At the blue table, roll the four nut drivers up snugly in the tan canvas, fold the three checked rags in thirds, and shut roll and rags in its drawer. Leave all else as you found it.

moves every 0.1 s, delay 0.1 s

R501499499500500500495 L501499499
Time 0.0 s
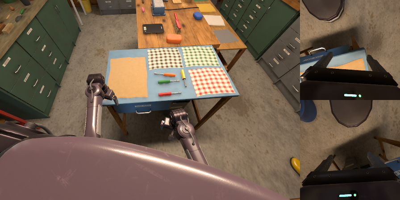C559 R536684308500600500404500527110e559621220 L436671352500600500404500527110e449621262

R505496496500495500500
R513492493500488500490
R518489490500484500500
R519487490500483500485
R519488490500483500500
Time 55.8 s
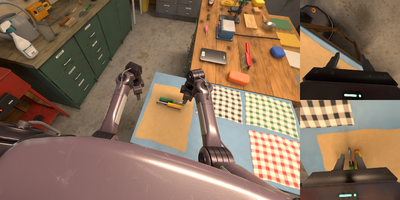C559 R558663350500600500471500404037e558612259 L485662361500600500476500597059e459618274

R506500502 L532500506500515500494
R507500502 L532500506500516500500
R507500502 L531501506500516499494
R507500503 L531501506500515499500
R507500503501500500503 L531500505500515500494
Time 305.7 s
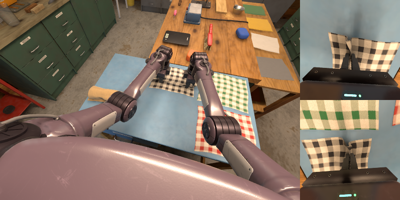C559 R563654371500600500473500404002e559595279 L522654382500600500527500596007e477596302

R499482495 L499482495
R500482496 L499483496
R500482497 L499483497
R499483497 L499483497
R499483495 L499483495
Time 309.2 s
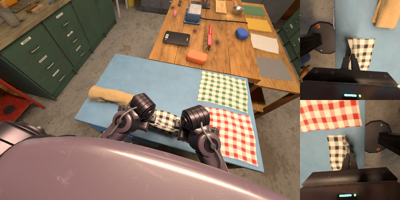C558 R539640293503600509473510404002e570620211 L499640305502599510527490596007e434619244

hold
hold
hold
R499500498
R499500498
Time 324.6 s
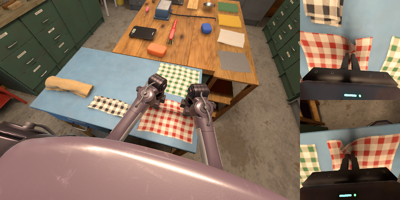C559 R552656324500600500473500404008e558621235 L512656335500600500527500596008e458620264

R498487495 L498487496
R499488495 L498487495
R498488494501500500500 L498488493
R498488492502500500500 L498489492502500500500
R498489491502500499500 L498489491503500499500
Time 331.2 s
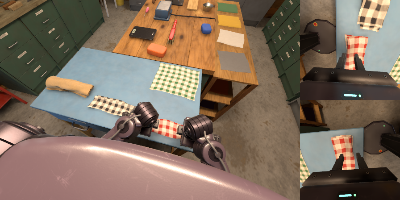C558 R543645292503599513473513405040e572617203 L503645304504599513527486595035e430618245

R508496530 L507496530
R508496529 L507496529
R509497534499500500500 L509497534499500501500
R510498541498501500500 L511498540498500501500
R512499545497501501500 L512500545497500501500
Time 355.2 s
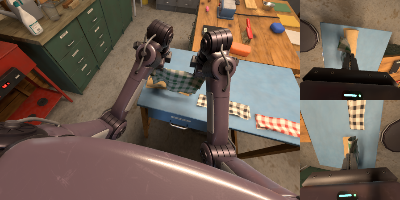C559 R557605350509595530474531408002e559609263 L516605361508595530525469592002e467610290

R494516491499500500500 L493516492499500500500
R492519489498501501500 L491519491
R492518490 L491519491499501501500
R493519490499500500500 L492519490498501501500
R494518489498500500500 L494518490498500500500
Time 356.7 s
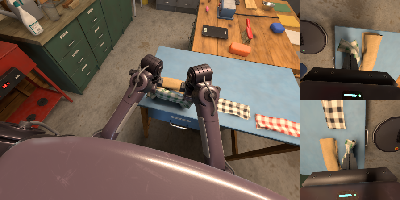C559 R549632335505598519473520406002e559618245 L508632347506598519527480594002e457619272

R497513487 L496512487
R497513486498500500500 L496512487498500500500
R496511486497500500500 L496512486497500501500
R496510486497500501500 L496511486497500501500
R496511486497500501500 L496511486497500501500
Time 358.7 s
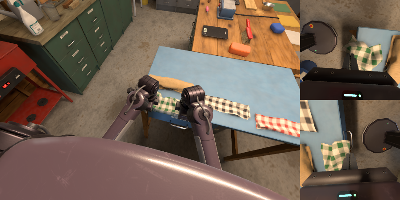C558 R545648317502600506472507404002e557621229 L504648330503600507527493596002e450621257

hold
R500499499
R501491502503500500500 L501492501502500500500
R502478506506500499500 L502478505506500499500
R503469509508500498500 L503469508508500498500
R503467509508500497500 L503467509508500498500
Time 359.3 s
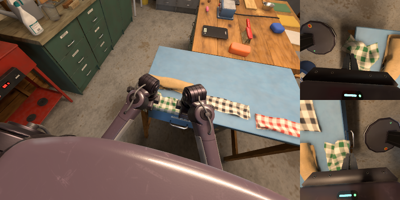C559 R545643319503599511472511405002e558621230 L504643331503599511527489596002e450621259

R503467509508500497500 L503467510508500498500
R504467511509500498500 L503467511509500498500
R504468512509500498500 L504468512509500498500e499497518
R504468514508500498500 L504468514508500498500e502496520
R505469518507500498500 L505469517507500498500e508496522
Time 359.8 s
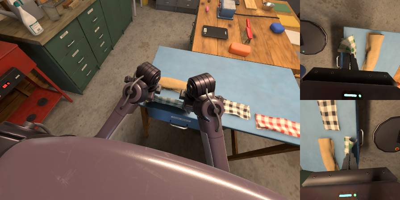C559 R547625325507596527473528408002e561620236 L506625337507596527527472592002e449620267

R507470522505500498500 L507470521505500498500
R508471525504500499500 L507471525504500499500
R508473527504500499500 L508473527503500499500
R508475528503500499500 L508475529503500499500
R508476529503500499500 L509476529504500499500
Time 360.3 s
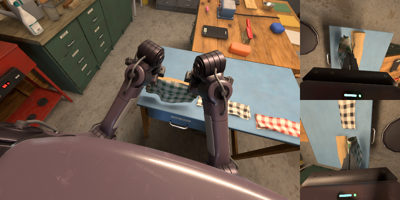C559 R551609338510593536474537411002e561616251 L510609350510593535526463589002e457616280

R509480530503500499500 L509480530
R509485530503500499500 L508485530502500499500
R509490530 L508490530
R508493529 L509493529
R508496528 L508496528501500500500
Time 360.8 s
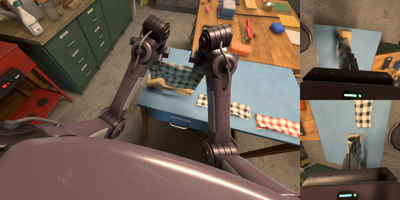C559 R556599356511591539475541412002e561608266 L515600367511592539525460588002e466609292

R508499528 L508499528
R508500528 L508500528
R508499528 L508500528
R507501526 L507501526
R506505521500500500500 L506504521500500500500
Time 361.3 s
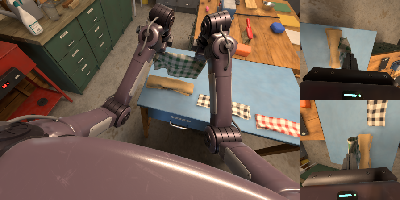C559 R561599372511591539475541412002e562599276 L520599384511592539525460588002e471600301

R503508510499500501500 L503507510499500500500
R499510495498500501500 L499510495498500501500
R496511484497500501500 L496512484498500501500
R495511481497500501500 L494511482498500501500
R495512483497500500500 L494512483497500501500
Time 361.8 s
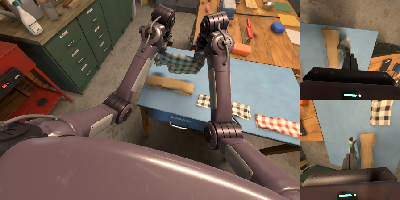C559 R561604375510593536474537411002e561598276 L521604387510593536526462589002e472599301

R496513484497500500500 L495513483496500501500
R496513484497500501500 L496513484496500501500
R495512483497500501500 L496512483497500501500
R495512482497500501500 L496512482497500501500
R496512482497500501500 L495511483497500501500
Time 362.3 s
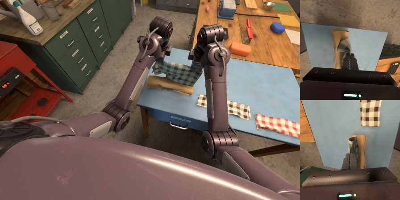C559 R559611366509595531474532409002e560604271 L518612378508595530526469591002e470605296

R496511483497500501500 L495511483497500501500
R495511484497500501500 L495512483497500501500
R495512483497500501500 L495512483
R495512482 L495511483498500500500
R495510483498500500500 L495510483497500501500
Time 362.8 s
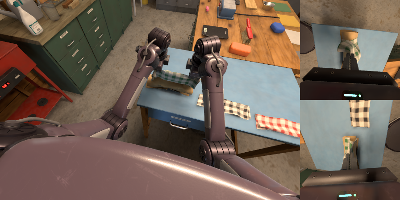C559 R556618357507597525473526407002e558609264 L515619369507596526527473593002e467610289

R495510483497500500500 L495510482497500501500
R496511483497500501500 L495511483497500501500
R496511482498500501500 L495511483
R495510482498500501500 L495511482498500501500
R495510482497500501500 L495510481497500501500
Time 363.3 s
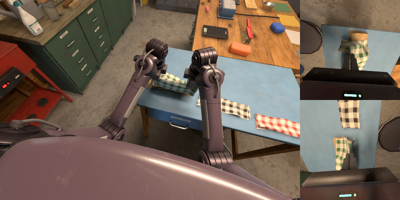C559 R554624349506598521473522406002e557613257 L513624361506598521527478594002e464614283

R495510482497500500500e502505488 L495510482497500500500e493504491
R495510482498500500500e503505488 L495510483497500500500e492504491
R496509483498500501500 L495509483498500501500e494504490
R496509484498500501500 L496508483
R495508484 L496507484499500501500
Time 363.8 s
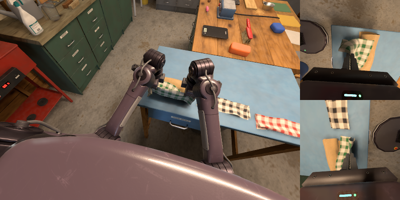C559 R551631339505598517472517405002e557617249 L510631351504599516527483595002e460617276

R495507483499500500500 L495507484498500500500
R496507483498500500500 L495508483498500500500
R496507484498500501500 L495507483
R496506487 L496505487499500501500
hold
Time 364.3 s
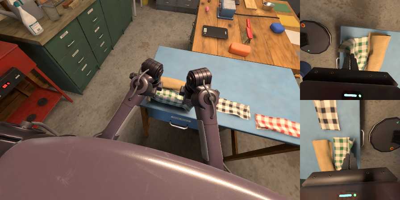C559 R549635331504599514472515405002e557619241 L507635342504599514527485595002e456620269

hold
hold
L500500499
hold
hold
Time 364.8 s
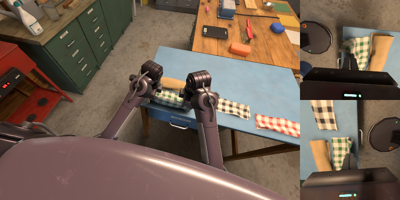C559 R548636329504599514472514405002e557619240 L507636341503599513527486595002e455620268

L500499499
hold
hold
hold
hold
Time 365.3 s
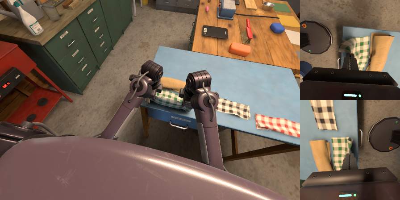C559 R548636329504599514472514405002e557619240 L507636341503599514527486595002e455620268

hold
hold
hold
hold
hold
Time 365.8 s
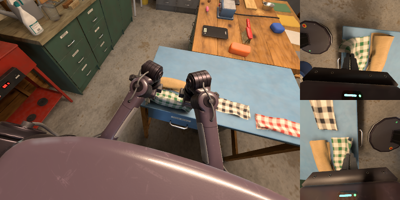C559 R548636329504599514472514405002e557619240 L507636341503599514527486595002e455620268

hold
hold
hold
hold
R498501493499500500500 L498501494499500500500
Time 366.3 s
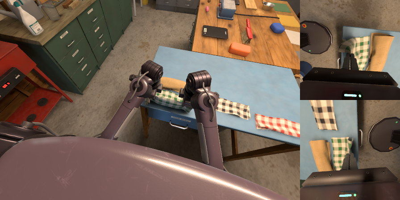C559 R548636329504599514472514405002e557619240 L507636341503599514527486595002e455620268

R497503488498500500500 L497503488498500500500
R497504487498500500500 L496504486498500500500
R497504489498500501500 L497504489498500501500
R499503497498500501500 L500503498498500501500
R502501506498500501500 L502501507498500501500
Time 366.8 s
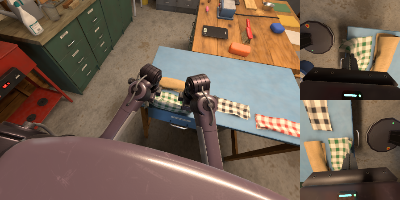C558 R547638325503599511472511405002e556620237 L506638336503599511527489596002e454621265

R503501511498500500500 L503500512498500500500
R503501511498500500500 L504501512498500500500
R503500510 L503501510
R503501509499500501500 L503501509499500501500
R503502509 L503502509
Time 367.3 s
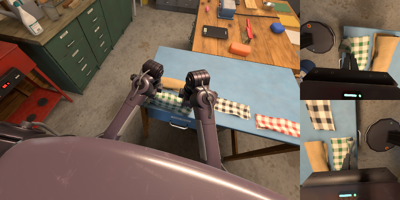C559 R548639330502600507472508404002e555619242 L507639342502600507528493596002e458619269

R503503510499500500500 L503503510499500500500
R503504510499500500500 L502504510499500500500
R503504510499500501500 L503504510499500500500
R503505509498500501500 L503505510499500500500
R503506509 L503505509499500501500
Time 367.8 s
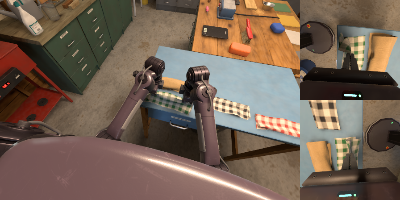C559 R550641336501600505472505404002e554617248 L509641348501600505528495596002e462618274

R502506508499500500500 L502507508499500501500
R502507507499500500500 L502507507499500500500
R502508507499500500500 L502508507498500500500
R502508507498500500500 L502508506
R502509506498500501500 L501508505498500501500
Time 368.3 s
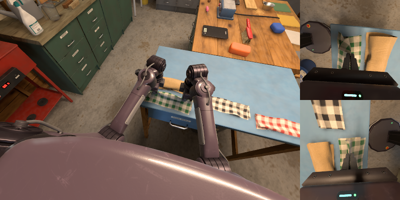C559 R552645341500600502472502404002e555615253 L511646353500600501528499596002e465616278

R501509504498500501500 L501509504497500501500
R501508503497500501500 L501509504497500500500
R501509502497500501500 L501509503498500501500
R500509501497500501500 L501509501497500501500
R500508501497500501500 L500508501497500501500
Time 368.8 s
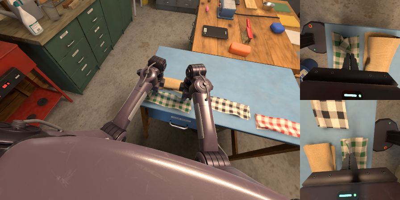C559 R552651344499600497472496404002e555613256 L512651356499600497528504596002e467614281

R500504501 L500504501
hold
hold
R500499498
hold
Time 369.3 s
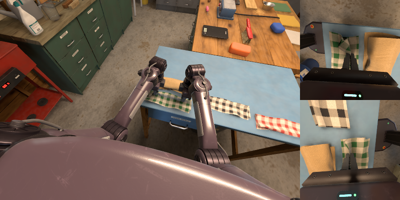C559 R552653344498600494472494404002e554613258 L512653357498600494528506596002e468613282

hold
hold
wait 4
R500499499500500500510 L500499499499500500510
R501499501501500499506 L500499500500500499506
R502500503502500499508 L500499502503500499508
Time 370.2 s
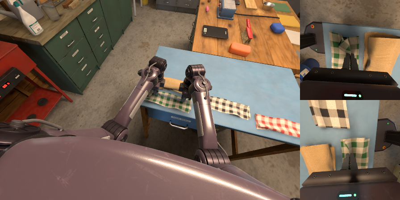C559 R553653344498600494472494404002e554613258 L512653357498600493528507596002e468613282

R502500504502500499500 L500499503503500499500
R501499503502500499500 L500499503502500499500
R501498503 L500499503501500499505
R501499502501500500506 L499499503501500500507
R501499502502500500500 L499499502502500500500
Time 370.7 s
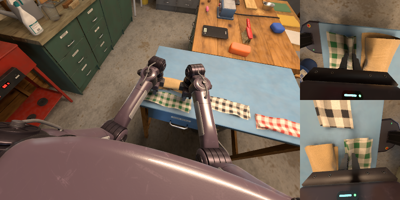C559 R553653347500600497472497404016e556612258 L512653359500600497528503596015e468613282

R501499502 L500499502
R501499502501500499500 L500499502501500500500
R501499503501500499500 L499498503
R501499503 L499499505501500500500
R501499504 L499499505
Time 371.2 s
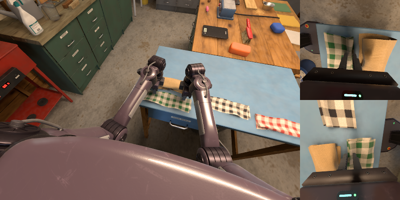C559 R554653349500600499472500404016e556612259 L512653361500600499528501596015e467613283

R501499505 L499499505
R502499505 L499499506
R502499505 L499499506
R501499504500500500503 L499499505500500499503
R501494503501500500500 L499494504501500499500
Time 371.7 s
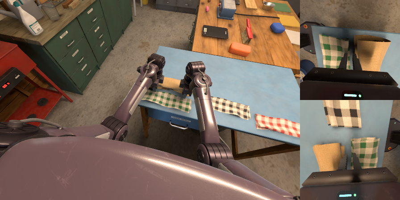C559 R555653352500600499472500404016e557610262 L511653365500600500528500596015e468612285

R501486502502500500504 L500486502502500500505
R500479500503500499500 L500479500503500500500
R500476499503500499500 L499476499503500499500
R500476498503500499500 L499475499503500499500
R500475499503500499500 L500476499503500499500
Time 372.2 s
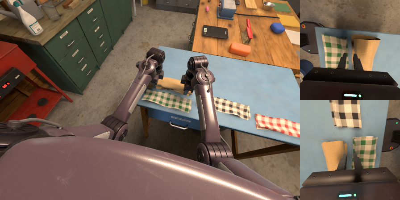C559 R555644353501600504472504404020e557610263 L511644366501600504528496596020e468611286

R500482499502500499500e504499503 L500482499
Re504499502
R500499499 L500498499
hold
R500499498500500500503
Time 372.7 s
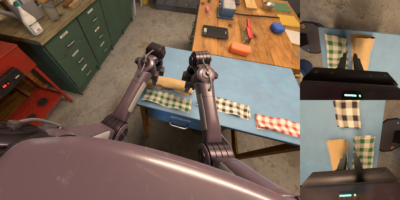C559 R555638353503600506472507404020e558610263 L511638366502600506528494596020e468611287

R499499487504499501500
R498500469510499501505
R497499457513499501500
R497498455514499501500 L500498498501500500500
R497499456514499501500 L500499499
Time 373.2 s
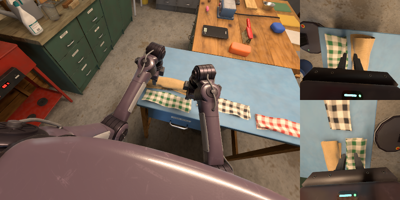C559 R554637340501598522474521406025e557617247 L511637366502600506528494596020e468611287

R497500458513498501505
R497503459513498501500
R498508459514499501500
R498513463515498501500
R499517471515498500500e526479437
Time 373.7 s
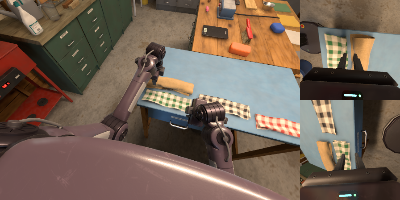C559 R553640317498588547476545414030e561620209 L511638366502600506528493596020e468611287

R500522478515498499500
R500527482515497498500
R499531484515497499500
R500531485516497499500
R500531485516497498500
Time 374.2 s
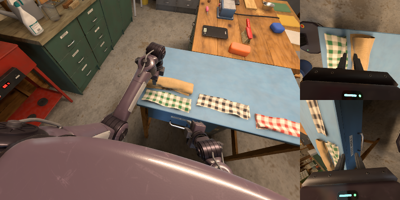C559 R553655306497571570481568430030e577606182 L511638367502600506528493596020e468611288

R500531485516498498500
R500531486516498498500
R500531486515497498500
R499528492514497498500
R499525500513498499500
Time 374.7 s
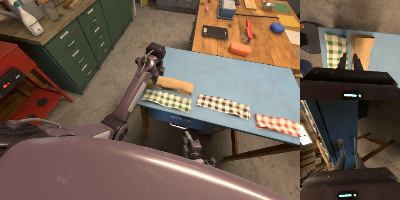C558 R553673298495548588487587452030e579600176 L511638367502600507528493596020e468611288

R498520508509499499500
R498516515
R498513520
R497511522
R497507516
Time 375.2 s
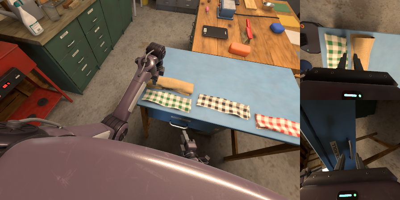C558 R553683305495538592489591461030e575608183 L511638367502600507528493596020e468611288

R499502506
hold
hold
hold
R499500501
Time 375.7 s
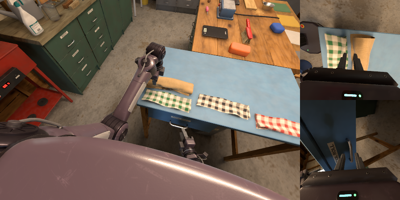C558 R552684308494539592489591461030e574610187 L511638367502600507528493596020e468611288

R499501503
R499502504
R499502504
R499501504
R499502505
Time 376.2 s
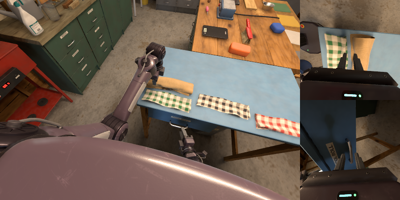C558 R552685310494539592489591461030e573611189 L511638367502600507528493596020e468611288

R499502505
R499502504
R499502504
R499502504
R499502504
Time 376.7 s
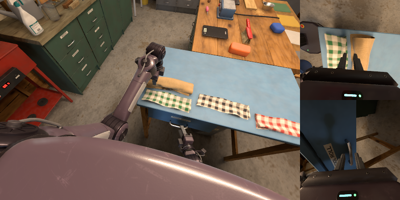C558 R552687313494539592489591461030e573613191 L511638367502600507528493596020e468611288

R499501504
R499501504
R499502504
R499502504
R499502504
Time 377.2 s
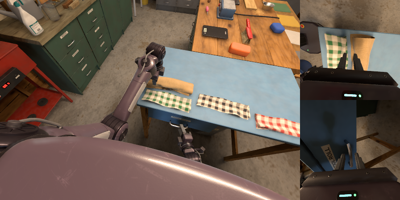C559 R552688316494539592489591461030e572614194 L511638367502600507528493596020e468611288

R499501503
R499500502
hold
hold
R500499499500500500470
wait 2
